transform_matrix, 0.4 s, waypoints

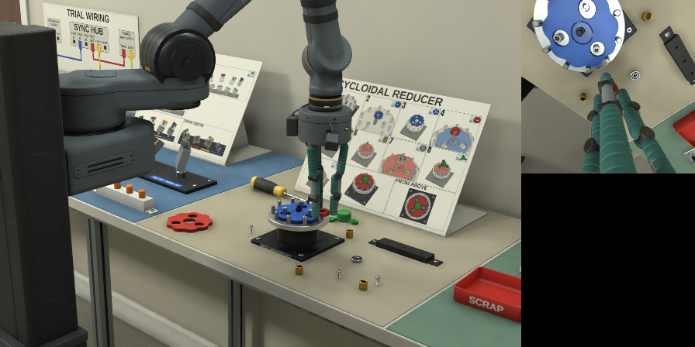R 461 -191 108, 0 -1 -100, 100 1 0, 27. Base. Camera -650 -1079 655, 69 65 -32, 69 -72 1
matrix: -0.009 1.000 0.005 0.461 1.000 0.009 -0.007 -0.191 -0.007 0.005 -1.000 0.108; gripper: 0.027
base: 0.000 0.000 0.000

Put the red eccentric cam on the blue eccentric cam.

matrix: -0.651 0.759 0.005 0.483 0.759 0.651 -0.009 -0.117 -0.010 -0.003 -1.000 0.108; gripper: 0.017
